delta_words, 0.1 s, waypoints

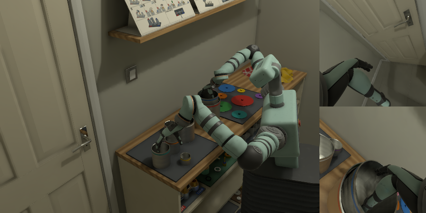R 237 970 1733, 4 100 -5, -65 7 76, 81, tips 5 -6 103, 18 100 99, 2 101 104. L -9 803 1057, 0 100 0, 95 0 31, 81, tips 13 10 103, 18 -89 104, 3 -90 105. Base. Camera 1168, -3 50 86, 100 6 0

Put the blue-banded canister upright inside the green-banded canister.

R down 33 tipaway 1t501478488i502508495m498515491 L right 1 cw 1 B499500500
